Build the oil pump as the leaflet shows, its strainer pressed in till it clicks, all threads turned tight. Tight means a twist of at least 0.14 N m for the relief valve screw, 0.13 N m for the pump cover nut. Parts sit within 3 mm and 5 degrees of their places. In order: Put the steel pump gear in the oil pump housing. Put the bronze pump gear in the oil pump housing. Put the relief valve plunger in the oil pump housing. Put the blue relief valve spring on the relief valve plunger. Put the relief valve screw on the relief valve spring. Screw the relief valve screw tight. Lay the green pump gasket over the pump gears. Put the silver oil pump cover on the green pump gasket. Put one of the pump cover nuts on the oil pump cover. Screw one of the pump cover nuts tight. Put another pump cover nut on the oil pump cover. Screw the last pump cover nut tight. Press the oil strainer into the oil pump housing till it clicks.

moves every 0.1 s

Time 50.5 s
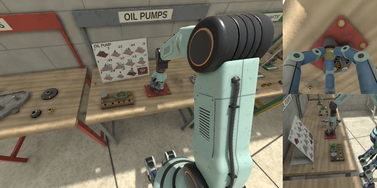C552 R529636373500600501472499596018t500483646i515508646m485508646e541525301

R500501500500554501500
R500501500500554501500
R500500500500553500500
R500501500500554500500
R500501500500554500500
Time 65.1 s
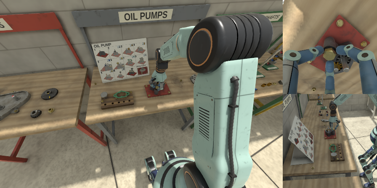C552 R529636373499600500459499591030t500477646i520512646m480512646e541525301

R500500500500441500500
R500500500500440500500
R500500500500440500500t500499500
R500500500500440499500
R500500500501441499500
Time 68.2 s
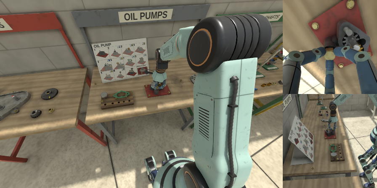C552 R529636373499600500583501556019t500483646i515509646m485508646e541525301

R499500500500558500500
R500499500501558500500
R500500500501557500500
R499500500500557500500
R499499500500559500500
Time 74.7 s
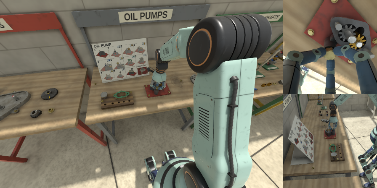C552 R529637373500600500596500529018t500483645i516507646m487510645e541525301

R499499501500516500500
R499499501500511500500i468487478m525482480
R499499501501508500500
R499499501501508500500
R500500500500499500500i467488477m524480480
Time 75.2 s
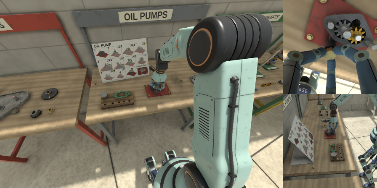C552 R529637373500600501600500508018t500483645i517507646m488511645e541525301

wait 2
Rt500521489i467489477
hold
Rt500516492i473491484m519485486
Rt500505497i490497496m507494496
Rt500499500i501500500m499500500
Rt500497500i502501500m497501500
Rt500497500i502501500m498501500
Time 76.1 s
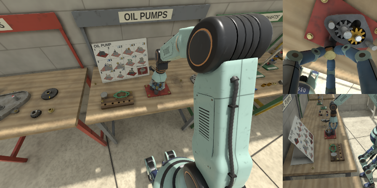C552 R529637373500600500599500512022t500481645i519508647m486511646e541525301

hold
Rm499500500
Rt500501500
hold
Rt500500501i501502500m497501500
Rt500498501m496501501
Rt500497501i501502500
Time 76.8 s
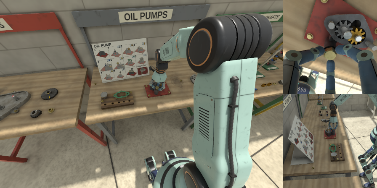C552 R529637373500600500599500512028t500479646i520510646m482512646e541525301

Ri501502500m497500501
R500499500
R500494500t500499500
R499488500500499500500t500493500i505503500m494503500
R495484500500497500500t500481500i515509500m484509500
R489484499502494500500t500474501i522513500m477513500
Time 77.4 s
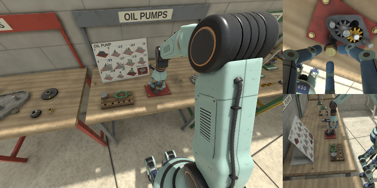C552 R528632373500600500599500514042t500470646i525514647m475515647e541523299

R480489498507489501500
R472494496513484502500
R468499495517479503500
R466501495519475502500
R466503496517472500500
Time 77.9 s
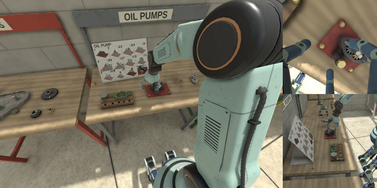C552 R513629372493597524589495545084t500450647i543525646m457525647e538517289

R466504497512471497500
R465504497508470495500
R465504497505469493500
R465504497504468492500
R466504498504469492500
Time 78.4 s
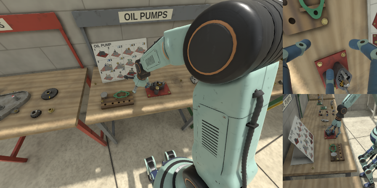C552 R494631370486594532549478584084t500450647i543525646m456525647e533518289

R465504498504469492500
R465504497502469492500
R465503498497470490500
R465504499491472488500
R466506499487475487500
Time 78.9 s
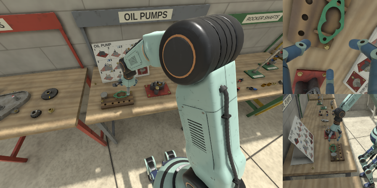C552 R475634369487597521491478597084t500450647i543525646m456525647e524525295

R467507499485478488500
R468509499487481490500
R472511499491485494500
R482511499496491497500
R491510499
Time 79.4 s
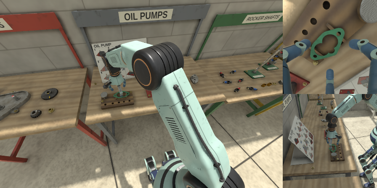C552 R460639367500600500458500591084t500450647i543525646m456525647e510541305

R497506500
hold
hold
hold
R500506500
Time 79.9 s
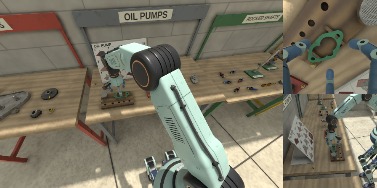C552 R459641367500600500458500591084t500450647i543525646m456525647e509542305

R500512500
R500516500
R500517500
R501514500
R501509500
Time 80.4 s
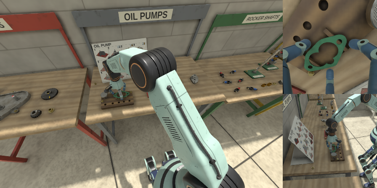C552 R459648367500600500458500591084t500450647i543525646m456525647e508545307

R500504500
hold
hold
Rt500505500i496498500m504497500
hold
Ri496498500
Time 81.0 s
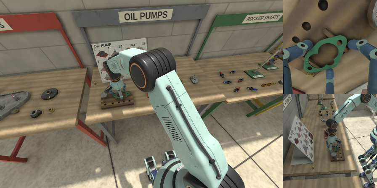C552 R459649367500600500458500591077t500454647i541523646m459523647e508545307

Rt500505499i496498500m504498500
Rt500505500i496498500m504498500
R500501500t500505500i496498500m505498500
R500502500t500499500i500499500m500500499
Rt500504499i496497499m504497499
Rm504496499
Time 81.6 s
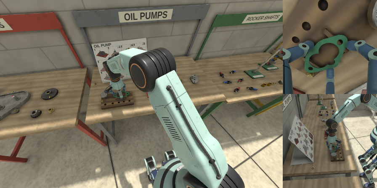C552 R459649367499600500458500591073t500456647i538522646m462523646e508545307

hold
R500502500i497498500
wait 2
R500496500
R501492500
R504486501m503495500
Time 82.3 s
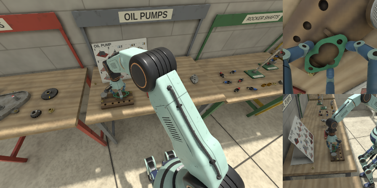C552 R459647367500600500458500591071t500457647i537521646m462523646e508544307

R509483503
R517482505
R526483508
R535485510
R542487512
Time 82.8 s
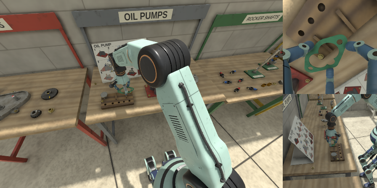C552 R471639370499600500458500591071t500457647i536522646m462522647e515538305

R545489513
R547490514
R548490515
R547490514
R547490514
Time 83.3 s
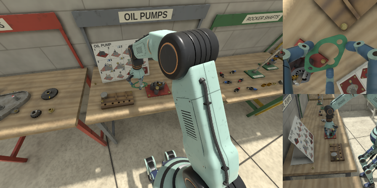C552 R494633377499600500458499591071t500457647i536522646m462522647e527532306

R547490514
R546492514i499498500
R545494514
R539497512
R533501510
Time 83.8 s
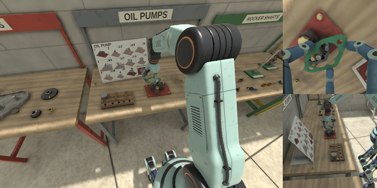C552 R519629385499600500458499591071t500457647i537521646m462522647e538531307

R524507507
R516511505
R508512502
R502509501
R500505500
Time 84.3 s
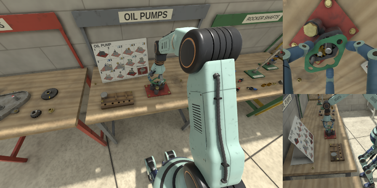C552 R529634388499600500458500591071t500457647i537521646m462522647e540533310

hold
hold
hold
R501501500500501500500
R501502501500503500500
R501504501
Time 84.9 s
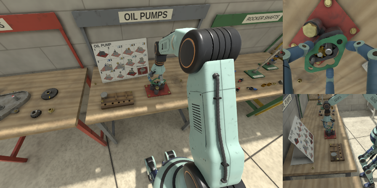C552 R529635388499600500460499592071t500457647i537521646m462522647e540533310

R500506500
R500507500
R500506500
R500506500
R500507500i500497500
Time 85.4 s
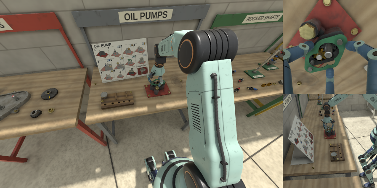C552 R529638388499600500461499592071t500457647i537521646m462522647e540534311

R500507500
R500506500
R500506500
R500507500
R500507500
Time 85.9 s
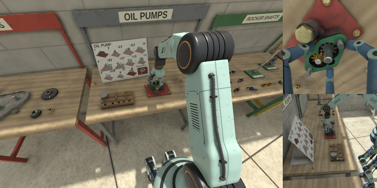C552 R529642388499600500461499592071t500456647i538521647m462522647e540536313

R500506500
hold
R500501500
Ri498499499
hold
Rt500503500i498499500m502497500
Rt500501500i500499500m501499500
Rt500499500i501500501m499501500
Rt500497500i503501500m497502500
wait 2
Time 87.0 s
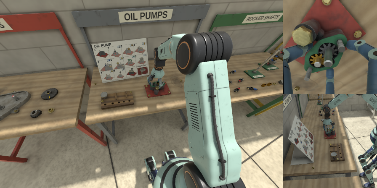C552 R529643388500600500461500592077t500453647i540522646m460524647e540536313

Rm499500500
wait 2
R500494500
R500487500
R500478500i501501500
R501471499t500494500i505504500m495503500
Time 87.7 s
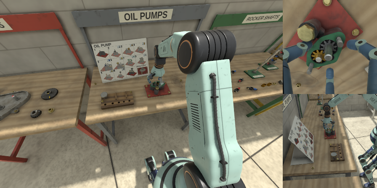C552 R529638388499600500461499592077t500453647i540522646m459524647e540534311

R507473498t500490500i509506500m492505500
R517480496501500500500
R532486492503500500500i505503500
R545489488504500500500t500499500
R553493486505500500500
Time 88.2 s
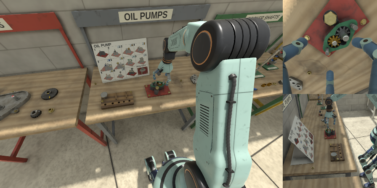C553 R542627385499600504461496592096t500443647i549528646m452528647e546526304

R557495485507500499500
R559496485507500498500
R559497485507500498500
R558497485508500497500
R559497484508501496500
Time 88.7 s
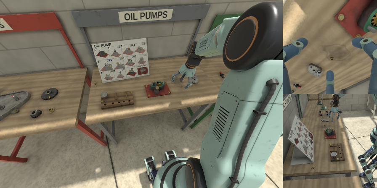C552 R571625378501599517461485591096t500444647i549528646m452528647e556518293

R557496485507501495500
R557496485506500494500
R557497485505500494500
R553498486504501494500
R545498489503501495500
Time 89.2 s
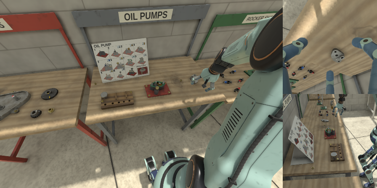C552 R605623369511595530459477588096t500444647i549528646m452528647e563516287

R536498491502501496500
R523499494501501497500
R514499497501500498500
hold
hold
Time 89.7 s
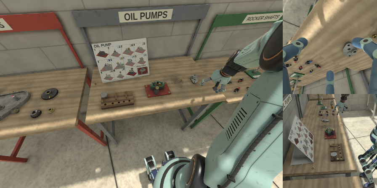C552 R618622367515594532459476588096t500444647i549528646m452528647e566516287

R500500500
hold
B501500500
B507502500
B520506500
B534511500
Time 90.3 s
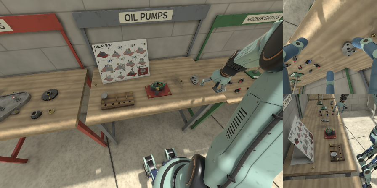C552 R617622368515593533459476588096t500444647i549528646m452528647e565516289

B545515500
B552517500
B556518500
R500500500 B555517500
B551516500
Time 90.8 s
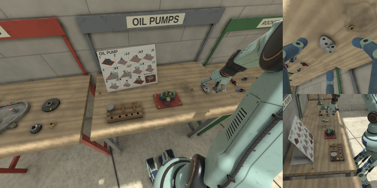C552 R615622366516594532460476589096t500444647i549528646m452528647e563516287

B543514500
B532510500
B519506500
hold
hold
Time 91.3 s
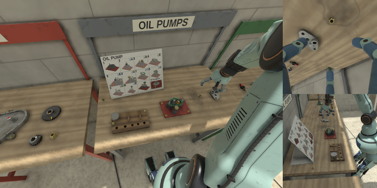C552 R617624367515594532459477588096t500444647i549528646m452528647e565517287

hold
hold
hold
hold
hold
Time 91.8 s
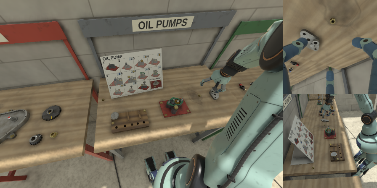C552 R620622371515594532457476587096t500444647i549528646m452528647e569516290

R503496500
R506494502499501501500
R514499504495502503500
R522506505491504505500
R530514507491506505500
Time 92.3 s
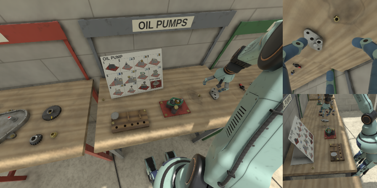C552 R626622372511596525461481590096t500444647i549528646m452528647e574519295

R536521508493509504500
R538525508493510505500
R535526508492509505500
R529525507490507507500
R520522506489505507500
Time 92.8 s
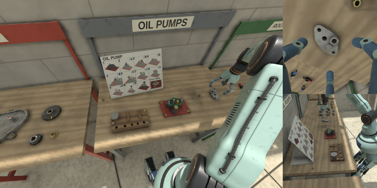C552 R643635376503600507477493597096t500444647i549528646m452528647e591537309

R512518503493503504500
R506513501
R502506500500500500500
R500502500
hold
